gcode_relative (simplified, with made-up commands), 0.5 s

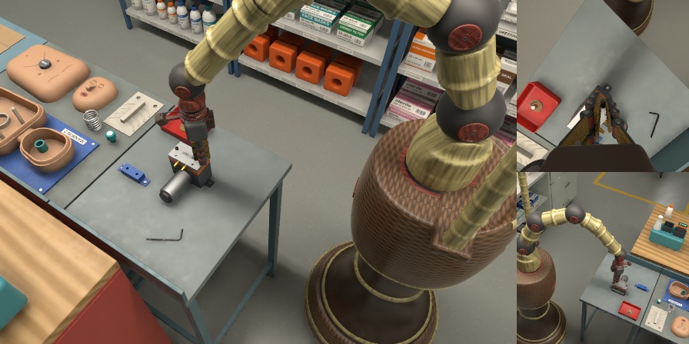R 619 132 112, 0 0 -100, -55 83 0, 8. Base. Camera 198 716 1017, 23 -54 -81, -92 -39 -1

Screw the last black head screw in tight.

G91 G1 X-0.5 Y0.9 Z0.7 A-0.3 B0.1 C-2.9 S23.4
